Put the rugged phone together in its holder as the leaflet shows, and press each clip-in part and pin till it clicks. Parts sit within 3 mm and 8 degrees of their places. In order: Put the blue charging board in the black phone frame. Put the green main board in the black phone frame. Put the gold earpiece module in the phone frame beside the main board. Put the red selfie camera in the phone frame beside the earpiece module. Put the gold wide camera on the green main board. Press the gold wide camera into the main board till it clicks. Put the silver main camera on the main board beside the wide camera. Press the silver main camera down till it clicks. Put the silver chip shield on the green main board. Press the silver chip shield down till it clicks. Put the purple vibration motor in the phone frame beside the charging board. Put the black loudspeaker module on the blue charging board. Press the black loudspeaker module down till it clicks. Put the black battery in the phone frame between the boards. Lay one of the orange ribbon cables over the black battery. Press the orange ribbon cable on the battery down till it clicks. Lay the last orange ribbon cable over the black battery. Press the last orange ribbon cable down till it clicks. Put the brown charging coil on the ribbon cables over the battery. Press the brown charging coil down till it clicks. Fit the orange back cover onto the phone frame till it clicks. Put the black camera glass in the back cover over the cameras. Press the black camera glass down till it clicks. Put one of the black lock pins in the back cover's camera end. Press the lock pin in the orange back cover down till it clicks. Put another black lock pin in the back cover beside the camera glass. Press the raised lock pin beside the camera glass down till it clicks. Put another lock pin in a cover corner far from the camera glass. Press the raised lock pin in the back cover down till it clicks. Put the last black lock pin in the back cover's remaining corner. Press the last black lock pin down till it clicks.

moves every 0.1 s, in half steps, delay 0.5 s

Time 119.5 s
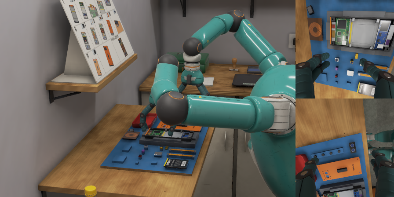C517 R541650711501600501591500459126t500425646i512574647m488574647e589577766 L506656651484599503596516477075t500546646i512455647m488455646e514609574

hold
hold
hold
hold
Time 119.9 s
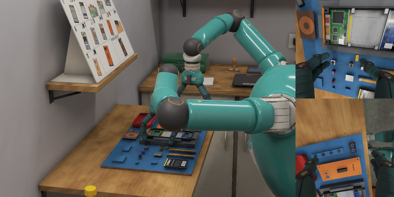C517 R541650711501600501591500459126t500425646i512574647m488574647e589577766 L506661650484599503596516477075t500546645i512455647m488455646e514611574

hold
L499504502
L499510502
L499514502
L500512500
L496506501
L494502500
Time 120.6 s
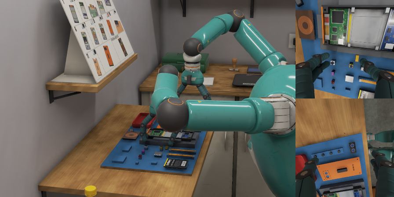C517 R541650711501600501591500459126t500425646i512574647m488574647e589577766 L506662650484599503596516477075t500546645i512455647m488455646e514612573

L491500501
L489500501
L489500501
L491500501
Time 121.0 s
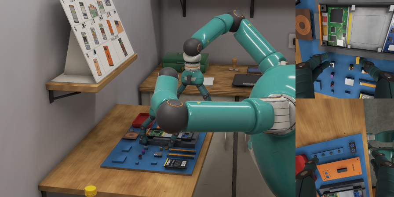C517 R541650711501600501591500459126t500425646i512574647m488574647e589577766 L505664650484599503596516477075t500546645i512455647m488455646e514613574

L494500500
hold
hold
hold
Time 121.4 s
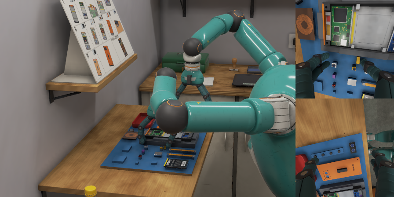C517 R541650711501600501591500459126t500425646i512574647m488574647e589577766 L503664650484599503596516477075t500546645i512455647m488455646e514613574

hold
L502500501
L503500503
hold
L499500502
L496500501
L491500501
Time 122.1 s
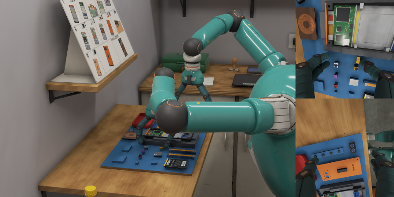C517 R541650711501600501591500459126t500425646i512574647m488574647e589577766 L503664651484599503596516477075t500546645i512455647m488455646e514613574

L489500501501500498500
L491502501
L494500500
hold
